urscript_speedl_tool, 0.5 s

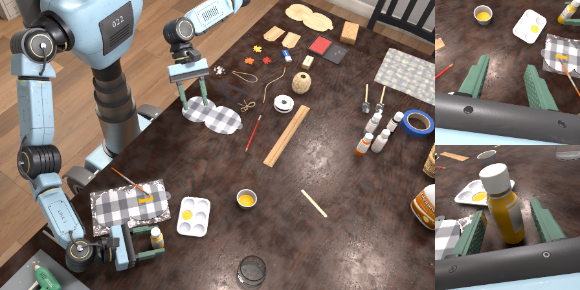R -122 1085 443, 92 24 31, 32 0 -95, 60. L -25 887 782, 24 71 -66, -96 7 -28, 48. Camera 1885, 4 81 58, 100 -4 0

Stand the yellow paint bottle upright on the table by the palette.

speedl(in_tool([0.010, 0.000, -0.039, 0.00, 0.00, 0.00]), a=5) # right
rq_move(117) # right
speedl(in_tool([0.000, 0.000, 0.000, 0.00, 0.00, 0.00]), a=5) # left
rq_move(143) # left
